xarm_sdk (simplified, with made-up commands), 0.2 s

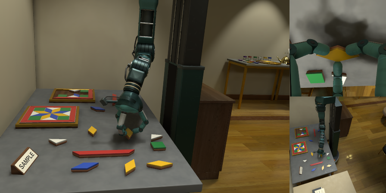R 212 302 28, 0 0 -100, -61 -79 0, 34, tips 0 -25 135, 21 12 136, -22 13 136. Base. Camera 420 1167 419, -28 -92 -27, -96 27 7
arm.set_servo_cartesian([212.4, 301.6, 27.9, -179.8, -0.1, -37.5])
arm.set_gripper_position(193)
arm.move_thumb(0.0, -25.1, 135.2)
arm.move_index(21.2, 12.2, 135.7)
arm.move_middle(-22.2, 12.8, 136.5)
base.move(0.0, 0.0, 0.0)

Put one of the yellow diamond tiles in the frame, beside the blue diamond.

arm.set_servo_cartesian([232.7, 294.1, 39.4, -180.0, -0.3, -41.1])
arm.set_gripper_position(107)
arm.move_thumb(0.0, -22.1, 134.2)
arm.move_index(15.8, 9.3, 132.8)
arm.move_middle(-14.7, 8.3, 131.9)
